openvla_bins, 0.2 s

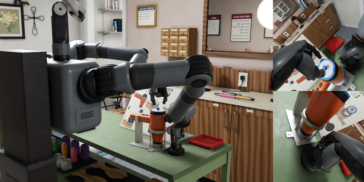R 190 253 1446, 0 98 18, -7 -18 98, 45, tips 17 14 124, 26 76 125, 6 76 125, -14 43 56. L 110 53 1482, 4 98 20, -86 14 -50, 21, tips 17 -20 124, 26 -72 125, 6 -44 75, -13 -40 67. Base. Camera 1373, 0 -98 -18

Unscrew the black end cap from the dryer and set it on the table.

128 127 128 128 128 128 85 125 99 135 130 142 131 128 142 133 128 128 128 125 136 130 128 128 128 37 128 124 128 128 132 128 128 128 128 128 128 128 128 128 128
